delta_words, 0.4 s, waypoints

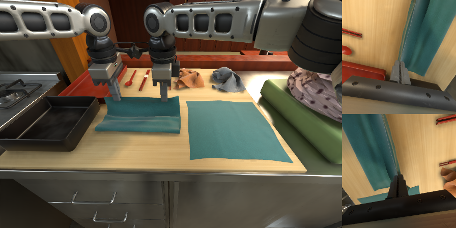R -22 254 389, 0 100 6, 3 -6 100, 2. L -174 254 393, 0 100 6, -3 6 -100, 2. Base. Head 0 40. Camera 314, 0 64 77, 100 0 0

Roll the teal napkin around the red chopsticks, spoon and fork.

R left 1 up 15 near 45 tipaway 3 open 1 L left 2 up 16 near 44 tipaway 3 open 1 B500500500
